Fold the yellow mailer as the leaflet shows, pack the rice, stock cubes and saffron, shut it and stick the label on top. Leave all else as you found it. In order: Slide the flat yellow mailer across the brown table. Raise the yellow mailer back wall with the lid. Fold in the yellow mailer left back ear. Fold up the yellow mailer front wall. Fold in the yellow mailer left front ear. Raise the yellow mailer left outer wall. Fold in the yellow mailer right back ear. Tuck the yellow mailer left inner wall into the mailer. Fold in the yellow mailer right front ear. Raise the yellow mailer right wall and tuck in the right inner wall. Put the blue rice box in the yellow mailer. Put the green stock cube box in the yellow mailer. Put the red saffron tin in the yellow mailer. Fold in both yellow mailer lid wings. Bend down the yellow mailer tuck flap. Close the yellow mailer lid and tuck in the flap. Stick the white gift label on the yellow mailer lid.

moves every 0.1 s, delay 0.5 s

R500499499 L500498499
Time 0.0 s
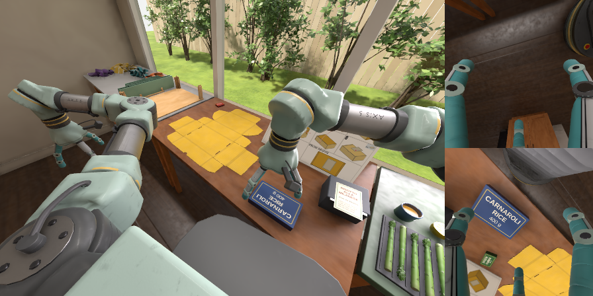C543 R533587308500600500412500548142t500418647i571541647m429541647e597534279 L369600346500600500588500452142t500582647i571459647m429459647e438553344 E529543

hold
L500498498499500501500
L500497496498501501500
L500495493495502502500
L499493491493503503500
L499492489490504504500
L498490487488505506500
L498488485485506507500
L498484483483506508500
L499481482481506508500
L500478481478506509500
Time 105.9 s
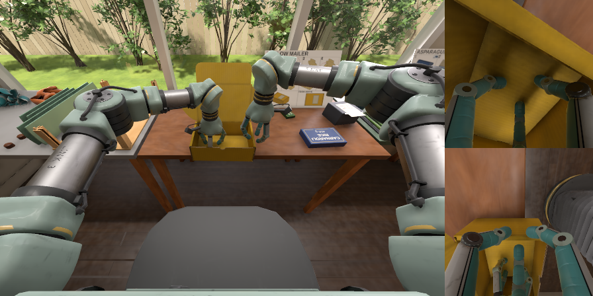C546 R531589355501600500449501414026t500479646i518511647m482511646e587528314 L489611362500600502416499554048t500535646i526485644m472486645e432544321 E500546

R497511503t500504500i495498500m504497500
R499516501t500504500i495498500m504497500
R500518500t500504500i495497500m504498500
R500516500t500504500i495497500m504498500
R501516499t500504500m505498500
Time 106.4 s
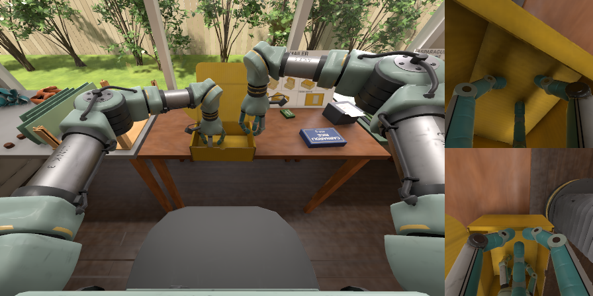C546 R529586359506600500449503414012t500486646i512507647m488508646e580525316 L489611362500600502416499554048t500535646i526485644m472486645e432544321 E500546

R501516500t500504500m505497499
Rt500502500i499499500m502499499
Rt500512493i485491490m516491489
Rt500522486i473483478m528484477
Rt500528480i466479467m535480466
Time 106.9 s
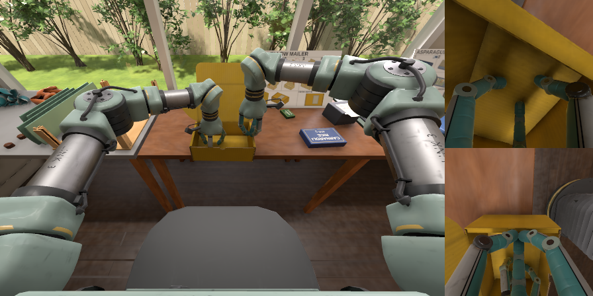C546 R528590359507600500449504414001t500491646i506504646m492505647e580527316 L489611362500600502416499554048t500535646i525485644m472486645e432544321 E500546

Ri467480469
R501507498 L499508497
R503493496 L499499497
R506478495 L503492500502500499500
R508463494 L511489506511499499500
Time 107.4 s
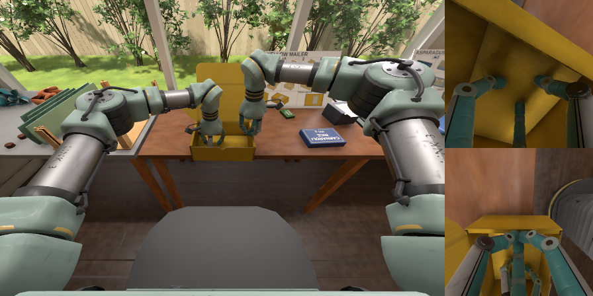C546 R528591360507600501449504414000t500494645i504504645m494502646e579528317 L489611363500600502416499554048t500535646i525485644m472486645e432544321 E500546

R511458484500499500500t500519488i474484477m528485476 L518487512519499499500m497497501
R518468468500497501500t500485506i506502503m496504502 L523487515525498499500t500501500i503498500m498498500
R525481454500495502500t500441507i551528507m451530506 L525489518526498499500
R530490447500494503500t500434503i561534503m441536502 L525491520526498499500
R530493444500493502500t500444496i556532498m444533497 L522492522522498499500
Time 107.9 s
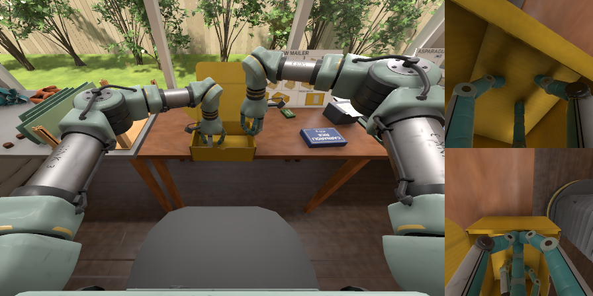C546 R530588358507600499449503414000t500494645i503503645m494502646e580526315 L489610361500600502416499554053t500536647i529484646m470483646e432543320 E500546

R530493443499493502500t500471493i532519492m469518492 L513495524
R529492443499493502500 L505497527507499499500
R529492443499493502500i506504497 L500499532
R529492444499493502500 L499499536
R530493443499493502500 L499499538500499500500
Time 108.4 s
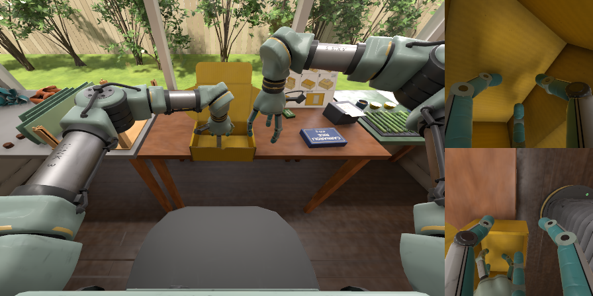C546 R538578345505600501453503412102t500437652i549528654m450529653e593519308 L498606370500594534415482549060t500538647i533481646m467481647e434541320 E500546

R525494453499494502500 L500499539
R515496469 L500498539
L499493528501499500500
R500499496 L498484510
L498469493
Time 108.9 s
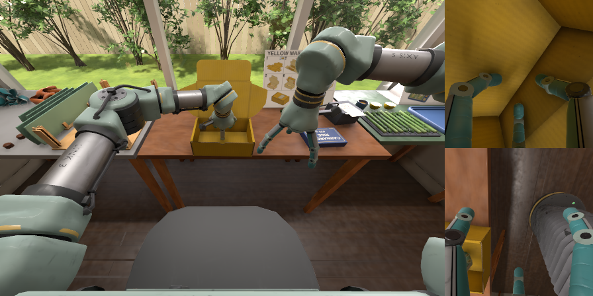C546 R551575320501600501463501407142t500418647i571541647m429541647e615519292 L501605384500591542414479546060t500538647i533481646m467481647e441543321 E500546

L499449487
L496436484
L491432481
L479443472
L465462462
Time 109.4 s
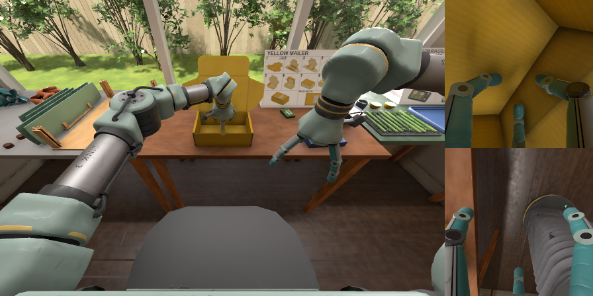C546 R555574312500600500466500406142t500418647i571541647m429541647e620520287 L500602393500591542413479545060t500538647i533481646m467481647e448543321 E500546

L454480454499500499500
L448492449498500499500
L446497448496500500500
L446499447494500500500
L446499447493500500500
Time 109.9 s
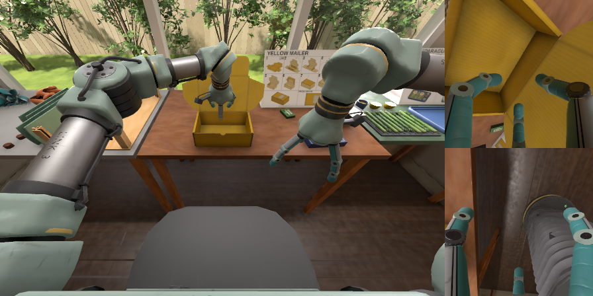C546 R555574313500600500466500406142t500418647i571541647m429541647e620520287 L496578385500590543413478545060t500538647i533481646m467481647e438527318 E500546

L446500447492500500500
L446500447492500500500
L446500447491500500500
L446500448491500500500e450500465
Re499497500 L446499448491500500500e451499461
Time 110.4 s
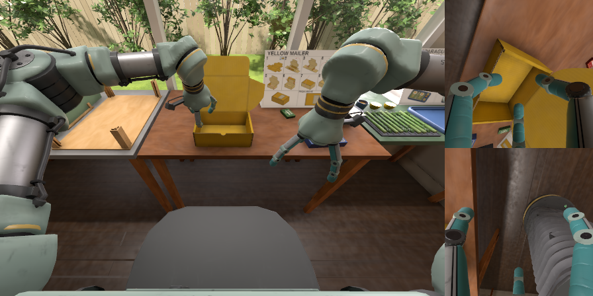C546 R555574313500600500466500406142t500418647i571541647m429541647e620520287 L477577367500592540413480546060t500538647i533481646m467481647e417523313 E500546

L446499448492500501500
L447499448492500500500
L447499448492500500500
L447499448492499500500
L447499448492499500500
